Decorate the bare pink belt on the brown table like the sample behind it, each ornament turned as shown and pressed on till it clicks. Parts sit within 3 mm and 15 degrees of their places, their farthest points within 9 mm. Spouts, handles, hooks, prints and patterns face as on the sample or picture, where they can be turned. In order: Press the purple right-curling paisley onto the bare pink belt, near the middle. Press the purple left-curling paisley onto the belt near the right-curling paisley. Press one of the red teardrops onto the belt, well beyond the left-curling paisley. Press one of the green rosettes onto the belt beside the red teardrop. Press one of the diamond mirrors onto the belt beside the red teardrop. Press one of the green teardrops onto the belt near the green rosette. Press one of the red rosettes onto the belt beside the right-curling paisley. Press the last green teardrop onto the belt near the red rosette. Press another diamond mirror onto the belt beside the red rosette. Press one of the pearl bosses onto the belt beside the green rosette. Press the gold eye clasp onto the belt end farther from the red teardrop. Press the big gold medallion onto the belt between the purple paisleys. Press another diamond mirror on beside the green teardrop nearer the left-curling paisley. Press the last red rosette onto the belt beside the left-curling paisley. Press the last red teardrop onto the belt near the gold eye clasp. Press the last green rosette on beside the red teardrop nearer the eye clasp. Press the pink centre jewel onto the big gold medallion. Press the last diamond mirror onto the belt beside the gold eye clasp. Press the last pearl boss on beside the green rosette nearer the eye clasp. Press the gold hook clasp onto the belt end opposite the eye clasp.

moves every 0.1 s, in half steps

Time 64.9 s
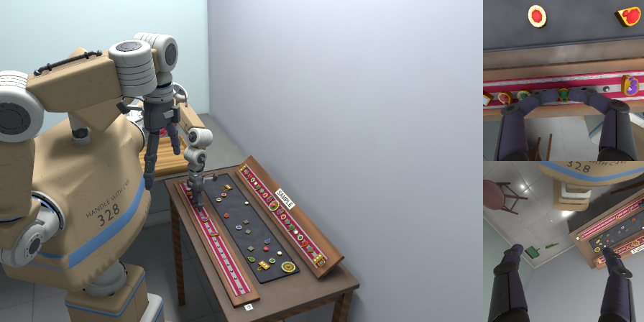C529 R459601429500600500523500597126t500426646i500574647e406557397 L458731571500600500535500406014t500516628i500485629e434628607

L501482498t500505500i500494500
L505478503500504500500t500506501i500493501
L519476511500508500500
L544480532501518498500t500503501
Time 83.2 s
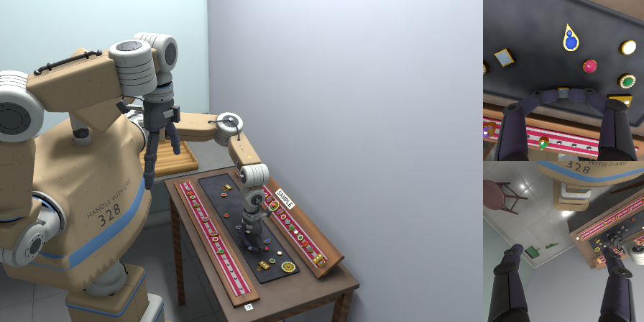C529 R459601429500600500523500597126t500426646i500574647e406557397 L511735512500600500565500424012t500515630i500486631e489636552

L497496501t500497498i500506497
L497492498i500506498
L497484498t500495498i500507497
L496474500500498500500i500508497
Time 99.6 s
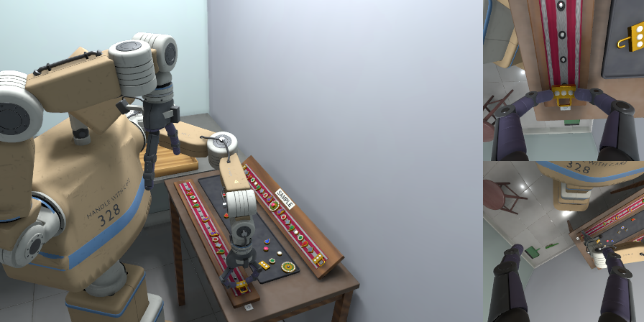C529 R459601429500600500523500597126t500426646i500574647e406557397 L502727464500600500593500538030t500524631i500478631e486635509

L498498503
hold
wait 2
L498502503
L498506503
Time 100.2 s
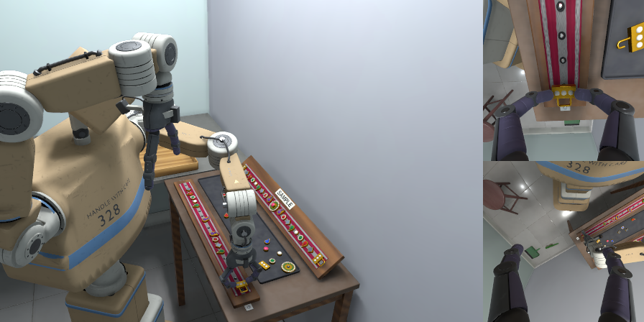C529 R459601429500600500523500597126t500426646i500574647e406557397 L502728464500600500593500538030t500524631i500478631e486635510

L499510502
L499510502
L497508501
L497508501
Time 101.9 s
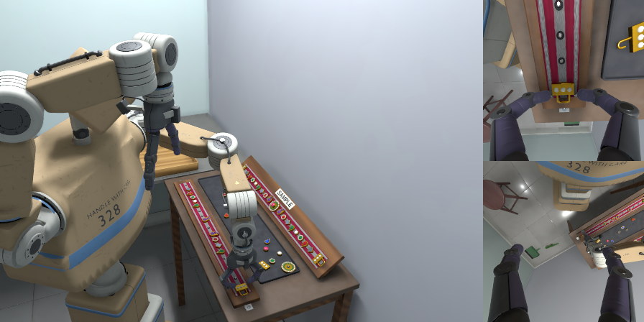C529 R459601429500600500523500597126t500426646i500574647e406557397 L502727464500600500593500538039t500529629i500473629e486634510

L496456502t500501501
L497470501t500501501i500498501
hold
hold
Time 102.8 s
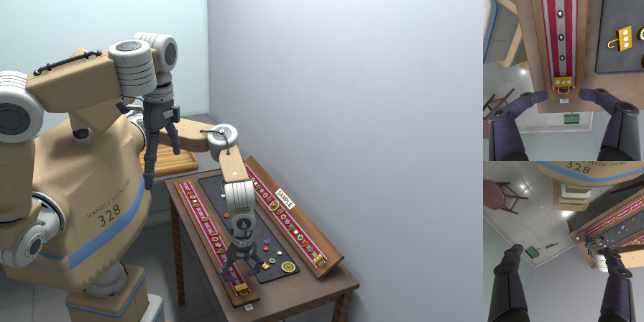C529 R459601428500600500522500597126t500426646i500574647e406557396 L502720464500600500592500538044t500530630i500470630e487629510

B520471520
B527460527
B532453532
B535450535
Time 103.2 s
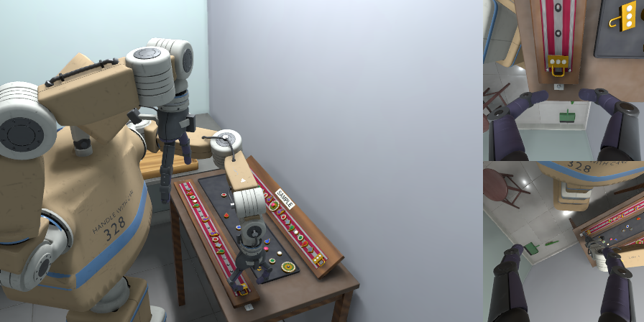C529 R469601415500600500515500599126t500426646i500574647e419557380 L509721454500600500589500545044t500530630i500470630e490629499

B534451534
B531455531
B525463525
B518474518
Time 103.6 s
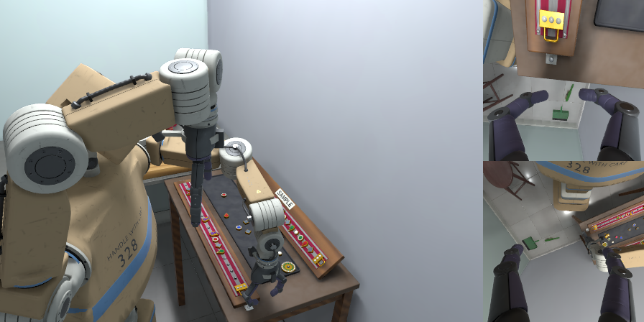C529 R482601400500600500506500600126t500426646i500574647e435557362 L519721443500600500585500553044t500530630i500470630e496629487

B509487509
hold
hold
hold
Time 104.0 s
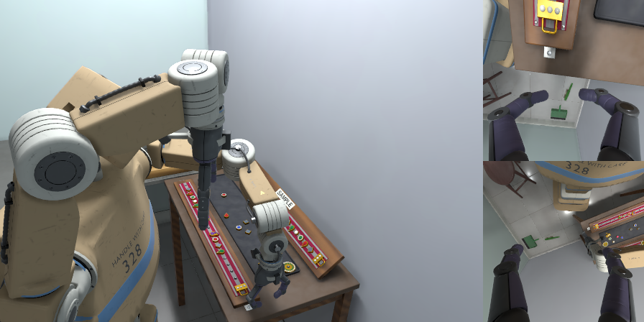C529 R484601400500600500505500600126t500426646i500574647e438557359 L520720442500600500584500554044t500530630i500470630e497628485

hold
hold
hold
hold
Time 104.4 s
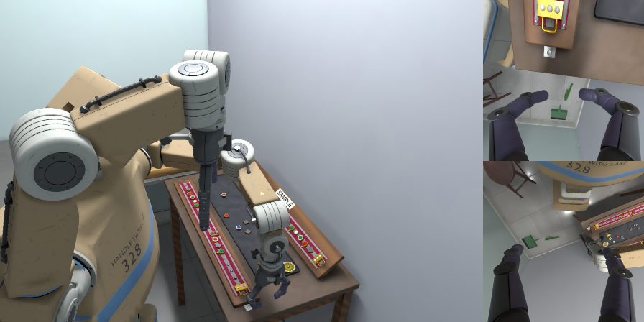C529 R485601399500600500505500600126t500426646i500574647e438557358 L521721441500600500584500554044t500530630i500470630e497629484

L501498511500506500500t500496500i500502500
L508500528500514500500t500486500i500512500
L521506555500530500500
L532510580500544500500t500490500i500512500
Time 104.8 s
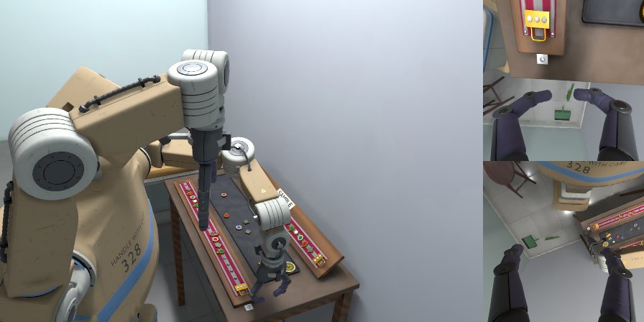C529 R484601399500600500505500600126t500426646i500574647e438557358 L523721447500600500590500544025t500520630i500478631e498628489

L539514602500556500500t500494500
L545518614500562500500t500496500i500505500
L548520620500566500500t500502500i500501500
L548520617498566499500t500502498i500509497
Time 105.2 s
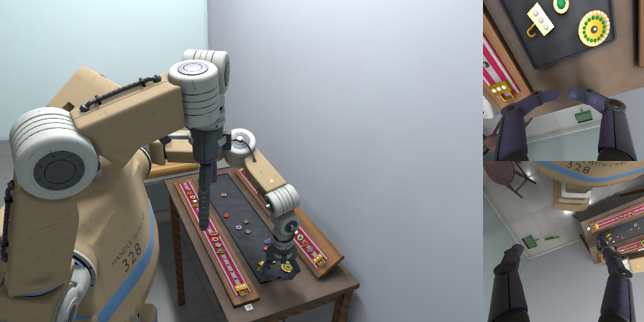C529 R484601399500600500505500600126t500426646i500574647e438557358 L533726470499600500600501503013t500514630i500485631e498627501

L544520609500562497500t500499500i500503500
L537518592501554498500t500495497i500508496e496526523
L525510566501538498500t500497501i500499501e498526514
L512506539501522498500t500497499i500505498e499520507
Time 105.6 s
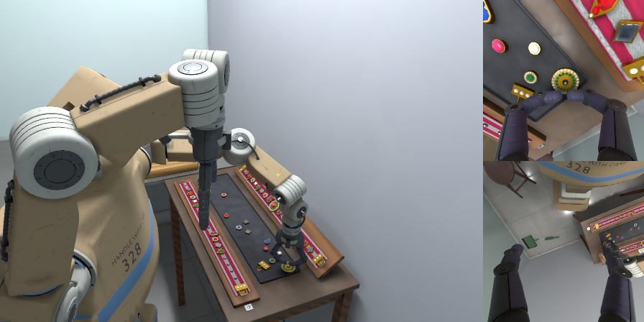C529 R484601399500600500505500600126t500426646i500574647e438557358 L541730489499600499594500466005t500513628i500491628e497631508

L502508513501510498500t500500502i500497503e501518496
L497512495i500497502e499522489
L495508490t500501501
hold
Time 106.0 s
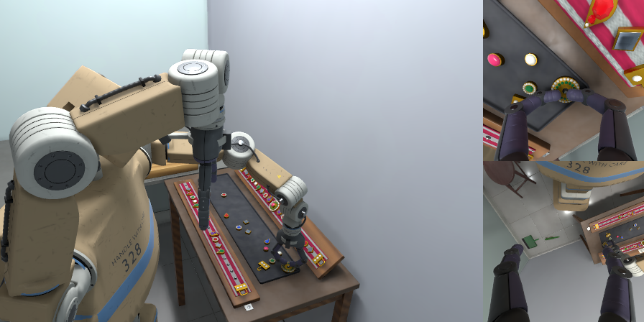C529 R484601399500600500505500600126t500426646i500574647e438557358 L541732490500600500592500462008t500513630i500488631e497634508

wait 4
L496496499
hold
L497496497
hold
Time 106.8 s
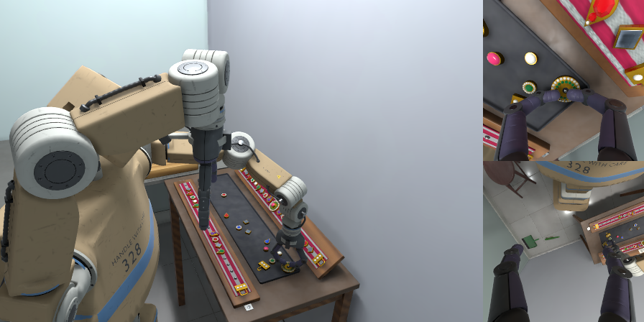C529 R484601399500600500505500600126t500426646i500574647e438557358 L541732490500600500592500462009t500513630i500487631e497634508

hold
L497502500
L497508500
L492506501500502500500
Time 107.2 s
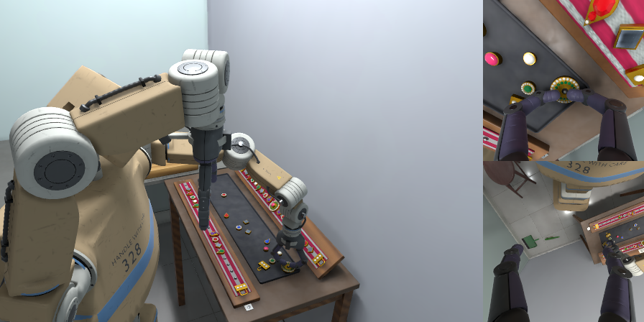C529 R484601399500600500505500600126t500426646i500574647e438557358 L541733490500600500592500462009t500513630i500487631e497634508

L485502503
L476498506
L471496509
L472496511
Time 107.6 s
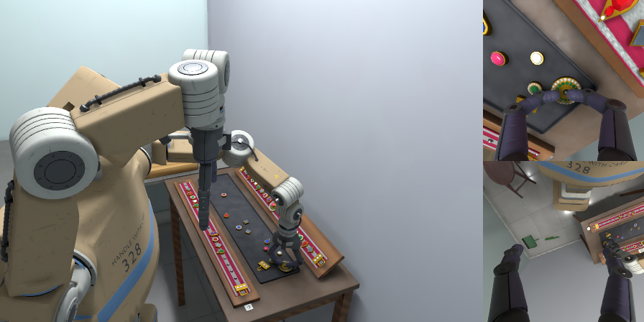C529 R484601399500600500505500600126t500426646i500574647e438557358 L538734491500600500592500461009t500513630i500488631e496634512

L481496507
L490492502
L496488499
L497488500
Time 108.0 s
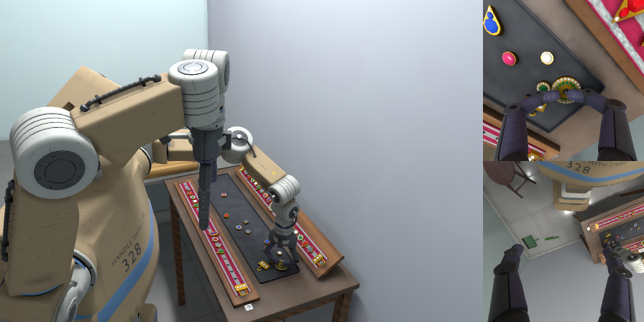C529 R484601399500600500505500600126t500426646i500574647e438557358 L536733492500600500592500461009t500513630i500487631e496632515

hold
hold
hold
L497494497500490500500t500512502i500488500
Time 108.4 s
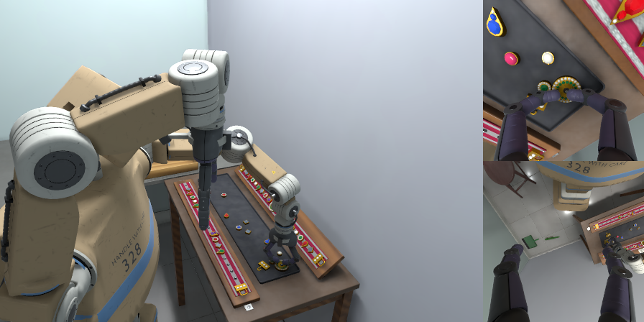C529 R484601399500600500505500600126t500426646i500574647e438557358 L535732493500600500592500462009t500513630i500487631e496632516

L497490497500478500500t500521503i500477504
L498490499500456500500t500521504i500479504
L498492499500432500500
L498494499500412500500
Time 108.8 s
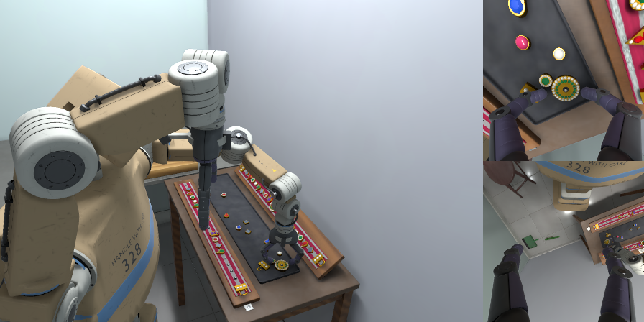C529 R484601399500600500505500600126t500426646i500574647e438557358 L536731492500600500600500498052t500535634i500466635e495633516

L498496499500402500500
L497498497500398500500
L497498497500398500500
L497498497500406500500
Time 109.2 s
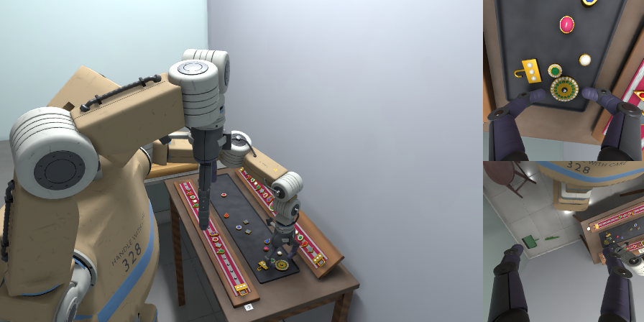C529 R484601399500600500505500600126t500426646i500574647e438557358 L536731492500600500577500564054t500536634i500465635e495637517

L497498497500416500500
L498498499500440500500
L498500499500466500500
L500500497501484498500
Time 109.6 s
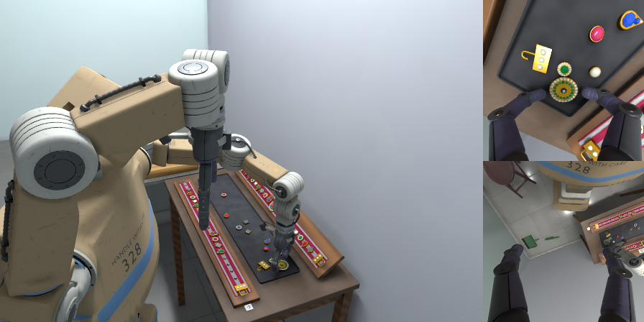C529 R484601399500600500505500600126t500426646i500574647e438557358 L536732492500600500547500588054t500536634i500465635e494640517

L498500496
L497500497500500500500
hold
hold
hold
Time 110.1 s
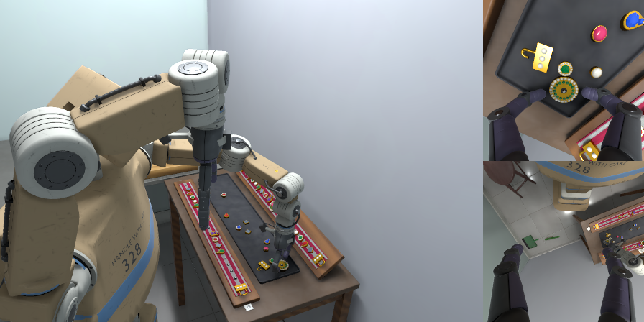C529 R484601399500600500505500600126t500426646i500574647e438557358 L536732492500600500546500589054t500536634i500465635e494640517

L496504499t500494496i500510496
L496512499
Li500504496
L498502499i500502498
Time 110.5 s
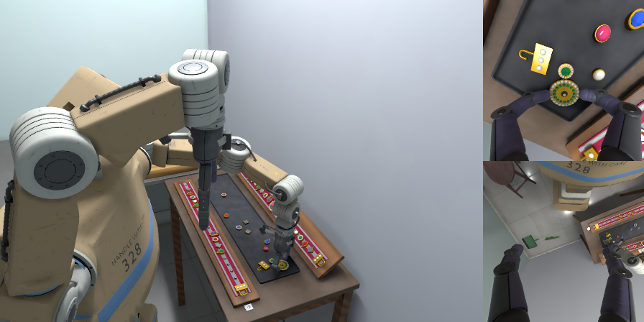C529 R484601399500600500505500600126t500426646i500574647e438557358 L536734492500600500546500589041t500530631i500472631e494641516

Lt500501502i500507498
Lt500501502i500508498
Lt500500502i500507498
L497496500t500497499
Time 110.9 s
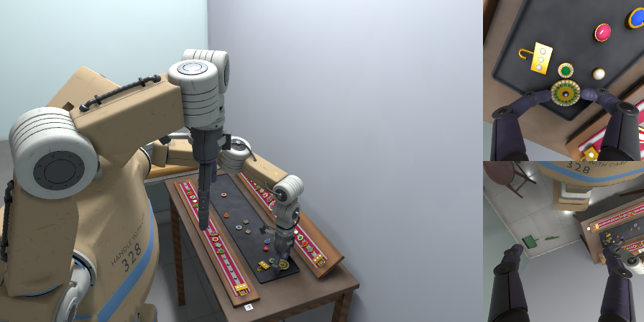C529 R484601399500600500505500600126t500426646i500574647e438557359 L536734492500600500546500589041t500533632i500475630e494641516

L497486500i500504499
L496474502i500505499
L488464505t500496498e503470515
L476460513500502500500i500506498e498462530
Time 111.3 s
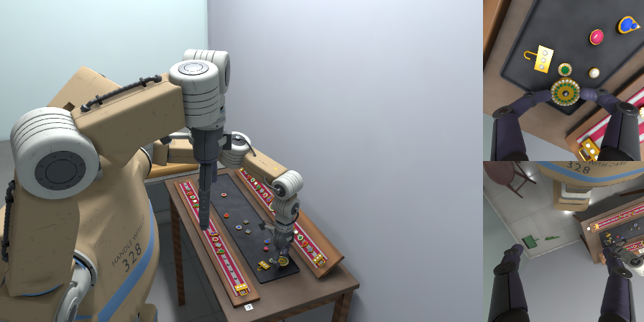C529 R485601399500600500505500600126t500426646i500574647e438557358 L536730492500600500546500589040t500532632i500475631e494638518

L452464532500506500500e484462559
L427474548500510500500t500495498i500508497e467466582
L406486564500512500500
L399494569500514503500t500493497i500510496
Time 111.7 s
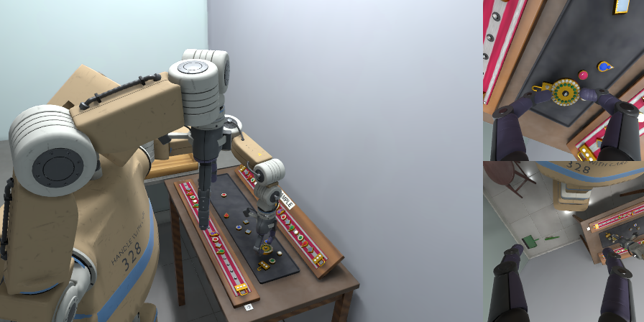C529 R484601399500600500505500600126t500426646i500574647e438556359 L520725503501600500553500585040t500532631i500475631e487631535

L395498571500514503500
L391498573500514503500t500492497i500512496
L392498571499514502500
L392498571500514500500t500491496i500514494
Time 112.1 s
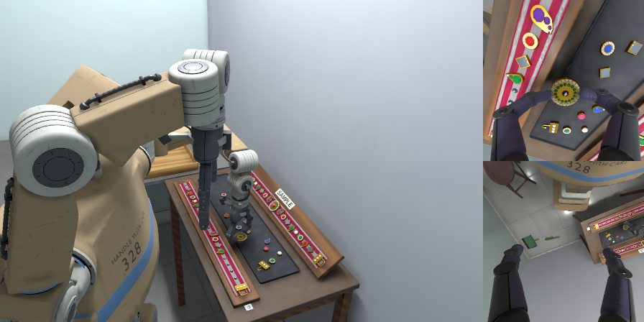C529 R484601399500600500505500600126t500426646i500574647e438556359 L498725519501600500561500579040t500532631i500475631e471631554

L395498571502514501500
L396498569500514503500t500490495i500515493
L403498565500512503500
L415500556500510500500t500489495i500517492
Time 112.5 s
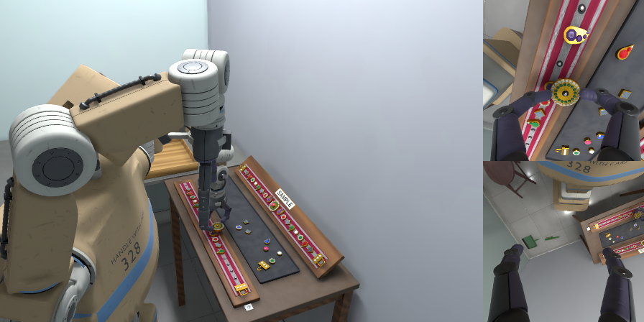C529 R484601399500600500505500600126t500426646i500574647e438556359 L478726533500600500568500573040t500532631i500475631e448631566

L441502539500508500500
L462504523t500488495i500519491
L485502508502502501500t500487495
L496502502i500520490
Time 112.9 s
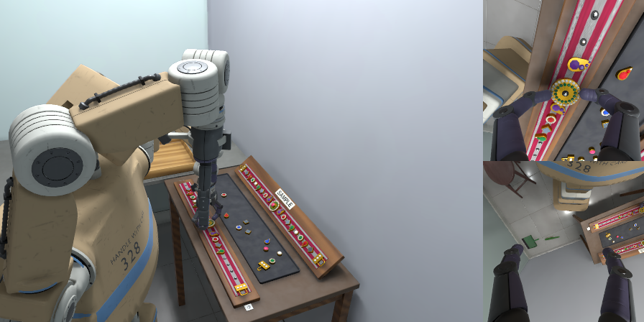C529 R484601399500600500505500600126t500426646i500574647e438557359 L471727538500600500570500571040t500532631i500475631e437630569

L498500499t500486494i500521489
Li500522489
hold
Lt500484493i500523488
L498498499
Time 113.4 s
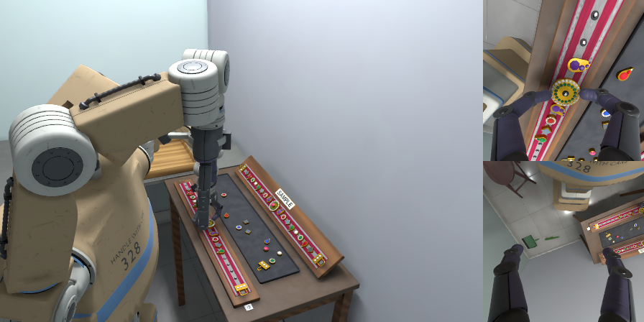C529 R484601399500600500505500600126t500426646i500574647e438556359 L471727538500600500570500571040t500532631i500475631e438631569

L497502497i500524487
L495506496
L495508496
L497510497
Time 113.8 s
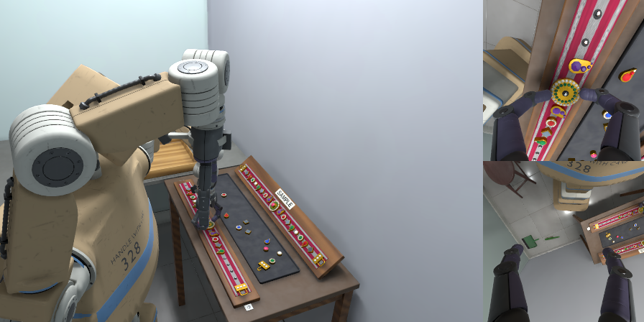C529 R484601399500600500505500600126t500426646i500574647e438557359 L471729537500600500570500571040t500532631i500475631e438631569

L498508499
L498508499
L498512499
L497518500
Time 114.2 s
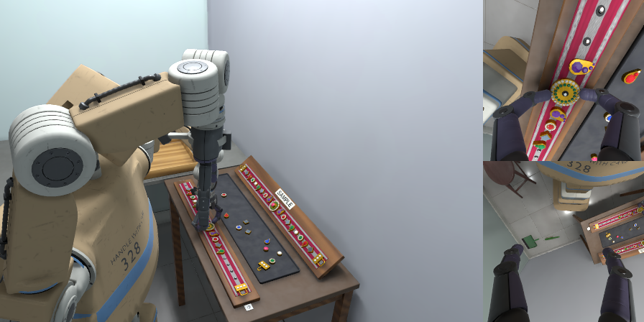C529 R484601399500600500505500600126t500426646i500574647e438556359 L471731537500600500570500571040t500531631i500475631e439631569

L497518500
Li500526487
Lt500485496i500524489
Lt500486497i500523490
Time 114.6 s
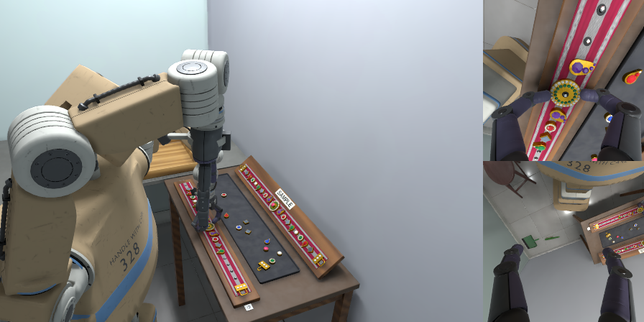C529 R484601399500600500505500600126t500426646i500574647e438557359 L471731537501600500570499571041t500532629i500474629e439631569

L497512500t500489498i500518494
L497504500t500496500i500507499
L497494500t500501500i500500501
L497488500t500503501i500497500
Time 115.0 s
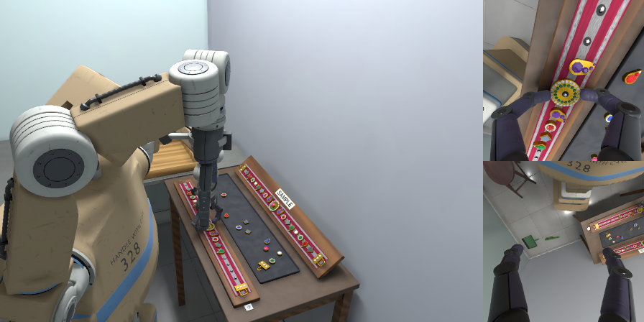C529 R485601399500600500505500600126t500426646i500574647e438557359 L471731537500600500570500571041t500532629i500474630e439631569

L498482499t500506504i500495500
L507478501500502500500t500503503i500491504
L520478504500506500500t500500502i500493504
L550482516500512500500
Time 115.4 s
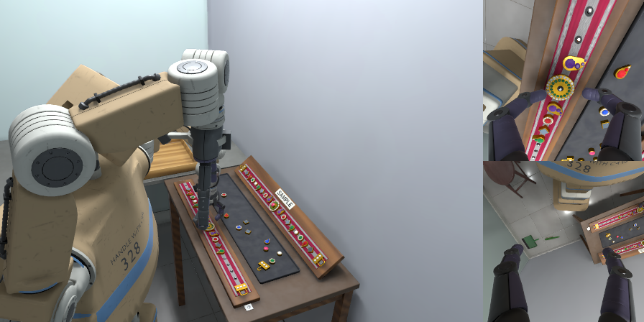C529 R484601399500600500505500600126t500426646i500574647e438557359 L474727539500600500572500569053t500535632i500466633e439631569

L576486528500516500500
L596492535500520500500
L604496538500522500500
L602500537501522498500e579498472
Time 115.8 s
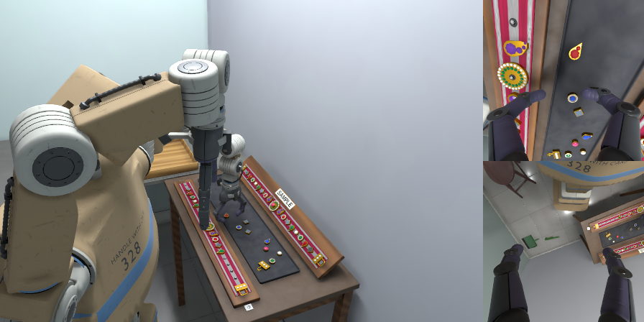C529 R485601399500600500505500600126t500426646i500574647e438557359 L495727546499600499582501558052t500535632i500466634e450631566

L586504531501518498500
L561512523503514497500
L534520513501508498500
L514520502501504498500
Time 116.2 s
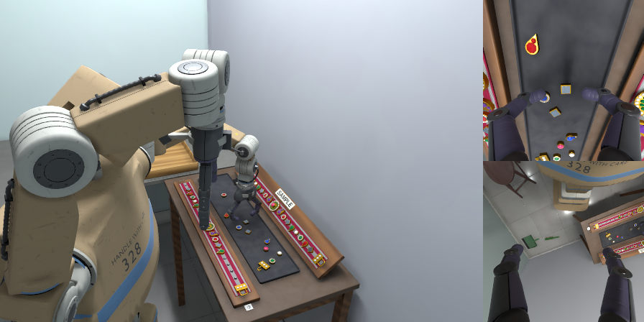C529 R484601399500600500505500600126t500426646i500574647e438557358 L506730551499600499586501550052t500535632i500466634e461632561

L505514494
L501506493
hold
hold
hold
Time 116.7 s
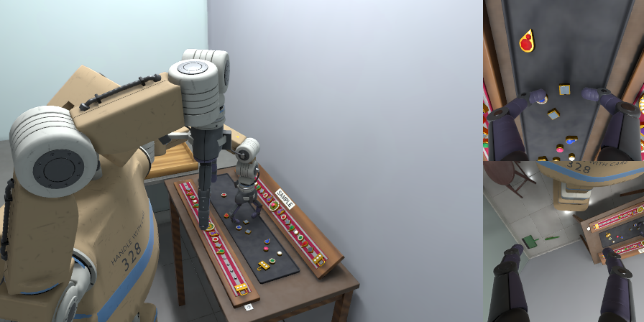C529 R484601399500600500505500600126t500426646i500574647e438557358 L507732550500600500587500550052t500535632i500466634e462633560

L498500499t500493498i500506497
L500504500t500487498i500512497
L500504500t500488498
L498504499i500506499
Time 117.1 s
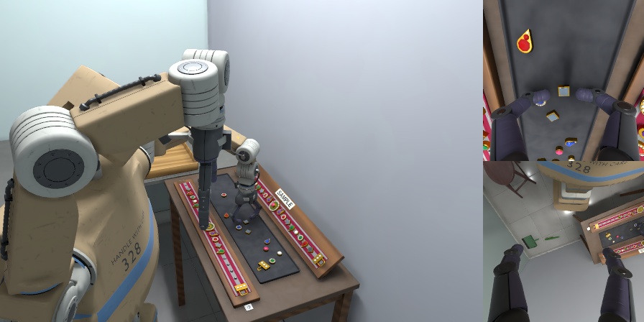C529 R484601399500600500505500600126t500426646i500574647e438557358 L507733550500600500586500550033t500524631i500474631e463633559

L497506497i500501499
L497506497t500496499i500504498
Lt500499500i500503500
L498498499t500498498i500509497
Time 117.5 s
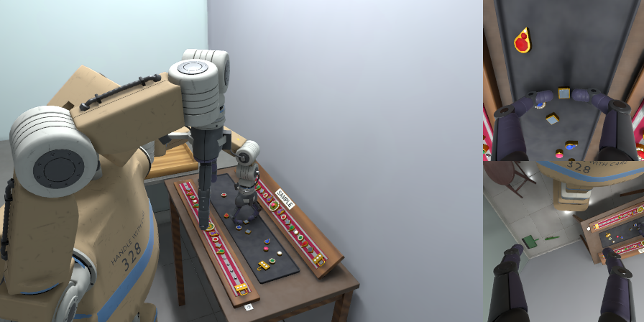C529 R484601399500600500505500600126t500426646i500574647e438557358 L507735550500600500587500550026t500520630i500477630e463634559

Lt500502500i500500501
Lt500496498i500507497
Lt500496501i500503501
Lt500496501i500504501
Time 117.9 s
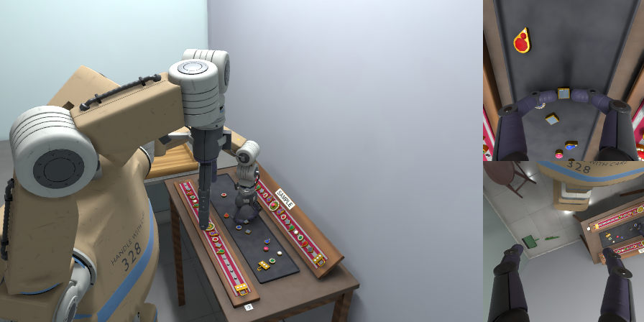C529 R484601399500600500505500600126t500426646i500574647e438557358 L507735550500600500586500550017t500518629i500484629e463634559

Lt500497501i500503502
Lt500497501i500504501
Lt500497500
Lt500501500i500501500
Lt500498498i500505497
hold
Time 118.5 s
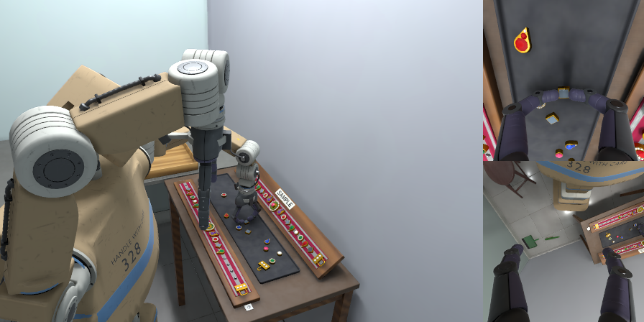C529 R484601399500600500505500600126t500426646i500574647e438557358 L507735550500600500586500550012t500515630i500486631e463634559

Lt500497498i500506497
Lt500496498
Li500507497
Lt500495498i500508497
Li500508496
L497496497t500494497i500509495
L497492497t500493497i500510495
L498484499t500493496i500511494
L496474499500502500500t500492496i500512494
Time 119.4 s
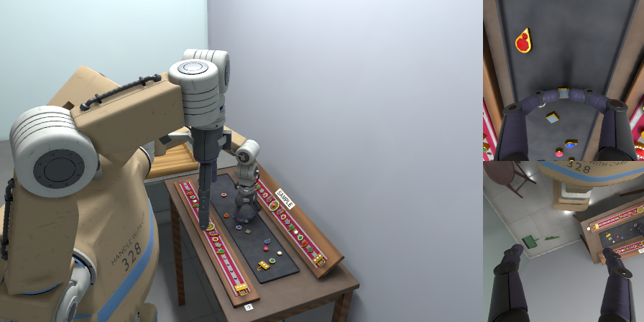C529 R484601399500600500505500600126t500426646i500574647e438557358 L507733550500600500586500550012t500515630i500487631e463633559

L489466501500506500500t500491495i500513493
L476462503500512500500i500514493
L450466513500528500500i500515492
L422474520502544501500t500490494
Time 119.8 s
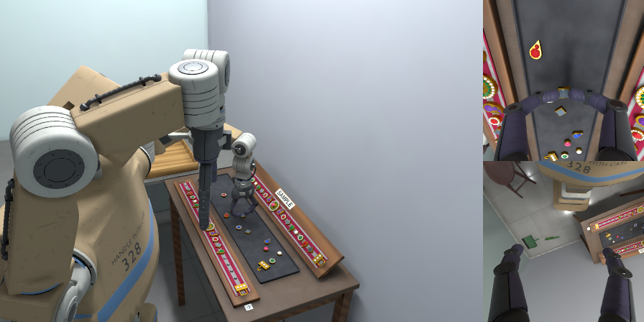C529 R485601399500600500505500600126t500426646i500574647e438557358 L502727551500600500591500541011t500515630i500487631e456630563

L401486526502554501500t500491495i500514492
L390494530500560500500i500513493
L386496532500564500500t500492495i500512493
L389498529499562502500
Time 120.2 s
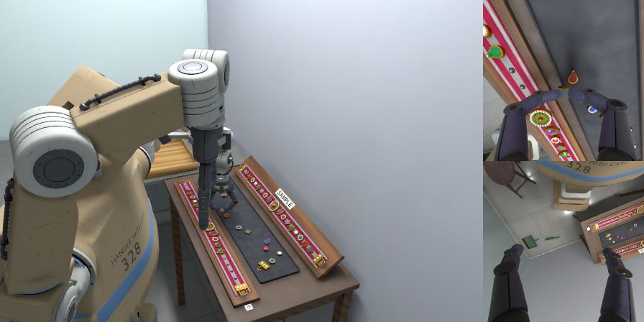C529 R484601399500600500505500600126t500426646i500574647e438557358 L481725558501600500600499501011t500515630i500487631e435630569

L396500527500558503500t500493496i500511494e400502504
L411500524500552500500e410506497
L435502518500538500500
L464502509500522500500
